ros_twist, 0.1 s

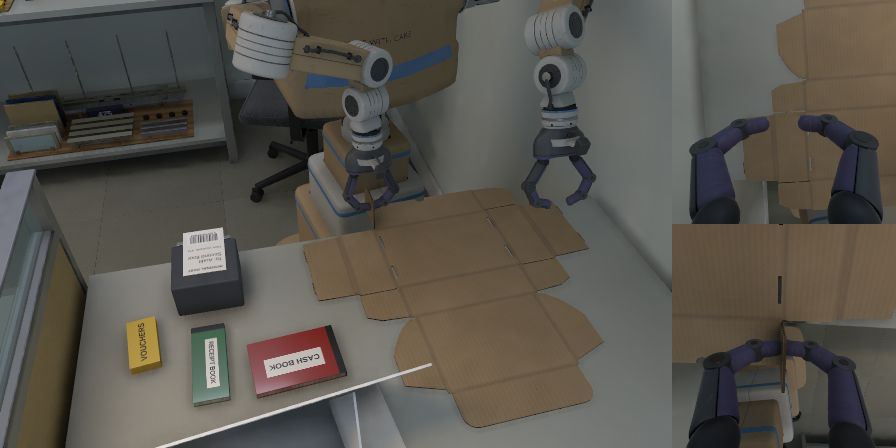R 353 -145 42, 18 -2 -98, -16 -99 -1, 0, tips 0 -9 129, 0 5 131. L 579 123 138, 42 -7 -91, -18 -98 0, 30, tips 0 23 130, 0 -23 131. Base. Camera 1175 -534 832, -69 26 -67, 37 93 -2

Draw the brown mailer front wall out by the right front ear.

right_twist: {linear: {x: -0.099, y: -0.061, z: 0.004}, angular: {x: 0.00, y: 0.00, z: 0.00}}
right_gripper: {position: 0.000}
right_thumb: {thumb_x: 0.000, thumb_y: 0.000, thumb_z: 0.000}
right_index: {index_x: 0.000, index_y: 0.000, index_z: 0.000}
left_twist: {linear: {x: 0.000, y: 0.000, z: 0.000}, angular: {x: 0.00, y: 0.00, z: 0.00}}
left_gripper: {position: 0.030}
left_thumb: {thumb_x: 0.000, thumb_y: 0.000, thumb_z: 0.000}
left_index: {index_x: 0.000, index_y: 0.000, index_z: 0.000}
cmd_vel: {linear: {x: 0.000, y: 0.000}, angular: {z: 0.00}}
